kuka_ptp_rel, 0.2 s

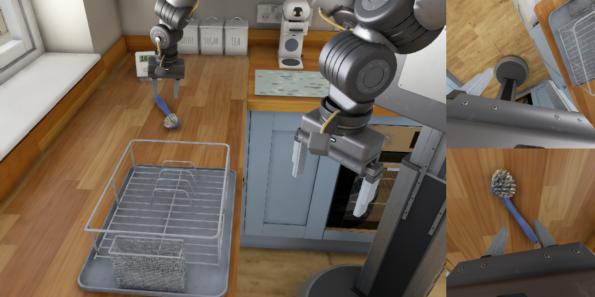R joints -38 127 -34 92 -16 16 -124, 330 -741 88, 1 -19 -98, 85 -52 11, 55. L joints 134 -13 -130 99 -34 35 -155, 456 -40 229, 0 0 -100, 0 -100 0, 110. Torso joints 829. Camera 863 176 613, -53 -62 -58, -76 65 0

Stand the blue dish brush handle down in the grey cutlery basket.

R: PTP_REL {A1 -3.24, A2 2.71, A3 0.58, A4 1.25, A5 -0.14, A6 -1.82, A7 -4.74}
L: PTP_REL {A1 -0.03, A2 -0.04, A3 -0.02, A4 -0.09, A5 0.00, A6 0.05, A7 -0.03}
